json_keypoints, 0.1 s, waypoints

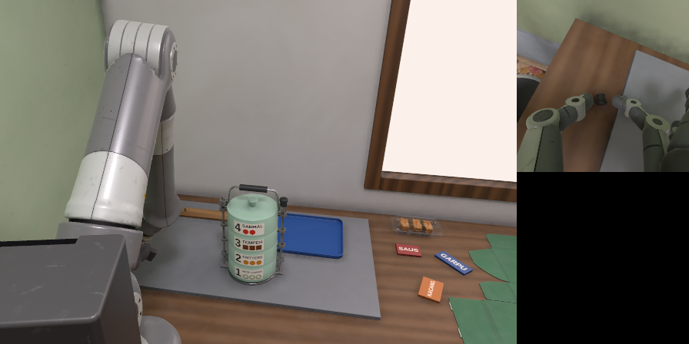R 497 123 46, 5 57 -82, 99 5 10, 30, tips 0 -28 176, 30 124 157, 0 25 178, -30 124 157. Base. Camera -344 -183 777, 89 -9 -45, -9 -100 1
{"arm": {"points": [490.5, 55.2, 144.8, 472.1, 122.2, 43.8, 521.5, 124.7, 48.7], "thumb": [0.0, -27.7, 175.6], "index": [30.3, 124.4, 156.6], "middle": [0.0, 25.3, 178.2], "ring": [-30.3, 124.5, 157.0]}, "base": [0.0, 0.0, 0.000]}

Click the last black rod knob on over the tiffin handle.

{"arm": {"points": [493.3, 57.1, 121.9, 472.3, 123.3, 20.9, 521.7, 127.5, 25.7], "thumb": [0.0, -27.9, 175.5], "middle": [0.0, 25.4, 178.1], "ring": [-30.3, 124.4, 157.1]}}
